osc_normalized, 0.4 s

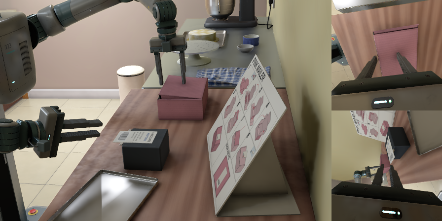R 568 -388 118, 59 77 -25, -31 -7 -95, 22. L 689 88 97, 5 0 -100, 100 4 5, 73. Base. Camera 1027 -1434 619, -22 90 -38, 98 21 -6

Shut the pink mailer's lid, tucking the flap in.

[0.046, -0.004, -0.086, 0.044, -0.041, -0.011, 0.66, -0.010, 0.002, -0.085, 0.000, 0.024, 0.000, -0.14, 0.000, 0.000, 0.000]
